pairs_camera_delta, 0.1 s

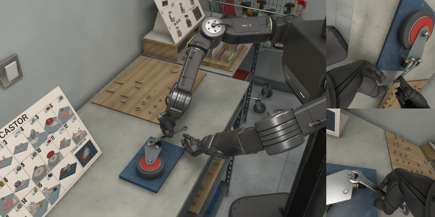R 14 106 1307, 7 92 38, -44 -31 84, 3, tips 14 27 91, 15 47 92, 6 38 52, -8 36 47, -19 35 43. L 80 110 1270, -55 -51 66, 0 -79 -61, 11, tips 13 -27 105, 20 -52 105, 5 -51 105, -9 -34 56, -18 -33 50. Base. Camera 938, 0 -79 -61

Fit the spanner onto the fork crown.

R: position x=-4 y=+2 z=-2 rotation rx=+0.0 ry=-0.1 rz=+0.0 grip=-3 thumb thumb_x=+1 thumb_y=+10 thumb_z=-6 index index_x=+0 index_y=-6 index_z=-2 middle middle_x=+0 middle_y=+0 middle_z=+0 ring ring_x=+0 ring_y=+0 ring_z=+0 little little_x=+0 little_y=+0 little_z=+0 | L: position x=+0 y=+0 z=+0 grip=+1 thumb thumb_x=+0 thumb_y=+0 thumb_z=+0 index index_x=+0 index_y=+0 index_z=+0 middle middle_x=+0 middle_y=+0 middle_z=+0 ring ring_x=+0 ring_y=+0 ring_z=+0 little little_x=+0 little_y=+0 little_z=-1 | base forward=+0 left=+0 turn_left=+0.0
